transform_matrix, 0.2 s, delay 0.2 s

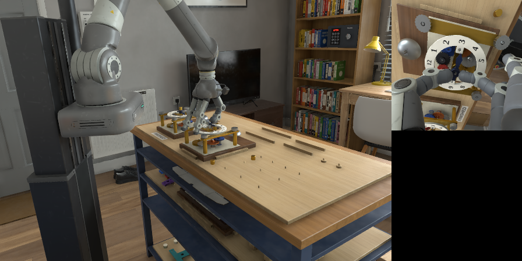R 401 231 126, 1 0 -100, -77 -64 -1, 9, tips 0 -19 159, 30 95 177, 0 13 160, -30 105 172. Base. Camera 357 -942 461, -1 95 -30, 100 -1 -5
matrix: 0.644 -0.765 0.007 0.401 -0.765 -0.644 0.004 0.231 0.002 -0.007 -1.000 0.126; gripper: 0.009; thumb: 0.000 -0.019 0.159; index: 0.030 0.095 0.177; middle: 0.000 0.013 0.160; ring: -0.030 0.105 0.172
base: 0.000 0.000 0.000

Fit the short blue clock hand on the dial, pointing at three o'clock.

matrix: 0.643 -0.765 0.006 0.399 -0.766 -0.643 0.004 0.231 0.001 -0.007 -1.000 0.115; gripper: 0.000; thumb: 0.000 -0.010 0.154; middle: 0.000 -0.001 0.152; ring: -0.030 0.108 0.170
